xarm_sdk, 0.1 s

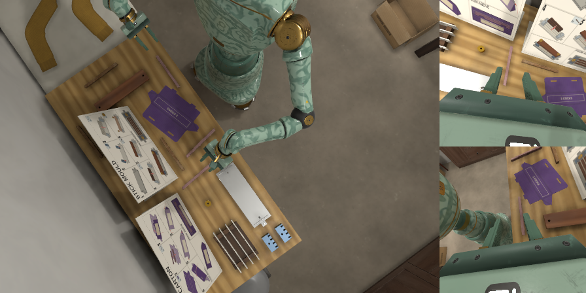R 336 -219 192, 9 71 -69, 98 -19 -8, 44. L 586 287 193, 61 -12 -78, -20 -98 0, 44. Base. Camera 559 317 1528, -5 -3 -100, -62 78 1
right.set_servo_cartesian([336.3, -218.9, 191.7, -173.8, -45.7, 74.3])
right.set_gripper_position(343)
left.set_servo_cartesian([586.0, 287.3, 192.9, -179.7, -38.5, -11.7])
left.set_gripper_position(338)
base.move(0.0, 0.0, 0.0)

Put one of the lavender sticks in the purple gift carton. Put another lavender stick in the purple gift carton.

right.set_servo_cartesian([336.0, -219.5, 170.3, -173.8, -45.7, 74.3])
left.set_servo_cartesian([585.6, 286.7, 171.4, -179.8, -38.5, -11.6])
base.move(0.1, -0.2, 0.0)
